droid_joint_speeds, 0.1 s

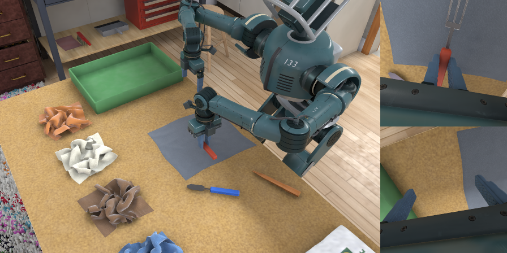R joints 100 62 -86 127 -78 98 -114, 347 -231 128, 0 0 -100, 0 100 0, 110. L joints 96 21 -95 93 -84 87 -18, 458 44 67, 0 0 -100, -100 -1 0, 17. Torso joints 267. Base. Camera 960 788 999, -37 -62 -69, -86 51 1

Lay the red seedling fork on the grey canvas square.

[0.02, 0.00, 0.01, -0.01, 0.02, 0.02, 0.00, 0.00, 0.04, -0.46, -0.16, -0.42, 0.09, -0.15, 0.02, 0.90, -0.009, 0.000, 0.000, 0.00]
